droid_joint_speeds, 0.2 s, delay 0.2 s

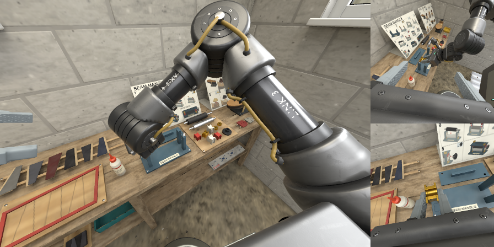R joints 121 -9 -113 118 -68 -27 22, 512 46 990, 68 18 -71, 26 -97 0, 25. L joints 168 73 -126 142 -34 23 -56, 375 212 1217, 42 -75 -51, -88 -47 -3, 110. Torso joints 672. Base. Head -17 40. Camera 132 -25 1378, 73 -22 -65, -29 -96 0

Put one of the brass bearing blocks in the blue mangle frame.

[-0.18, -0.07, -0.13, -0.04, 0.01, -0.18, 0.03, 1.00, 0.00, 0.02, 0.00, 0.00, -0.01, 0.01, -0.01, 0.00, 0.000, 0.000, 0.000, 0.00, 0.00, 0.00]
